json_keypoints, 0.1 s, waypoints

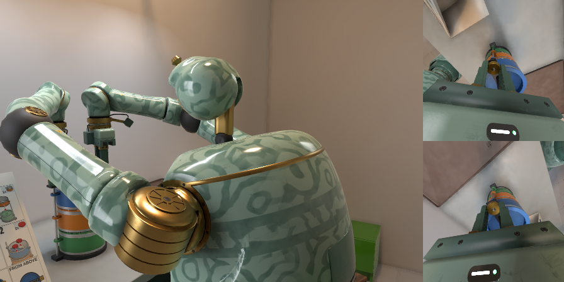R 591 -101 227, -2 -2 -100, -92 38 1, 24. L 609 50 223, 2 1 -100, 74 -67 1, 25. Base. Camera -214 641 462, 50 -86 -14, -86 -50 1
{"right": {"points": [592.6, -99.1, 347.0, 611.3, -109.9, 226.8, 570.2, -92.8, 227.1]}, "left": {"points": [606.7, 48.5, 343.1, 625.4, 34.6, 223.3, 592.2, 64.5, 223.0]}, "base": [0.0, 0.0, 0.000]}

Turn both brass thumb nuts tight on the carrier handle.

{"right": {"points": [594.2, -99.7, 346.5, 609.1, -109.1, 226.5, 577.3, -94.6, 226.5]}, "left": {"points": [604.6, 48.1, 343.3, 619.5, 36.7, 223.4, 593.1, 61.8, 223.3]}, "base": [0.0, -0.1, -0.001]}
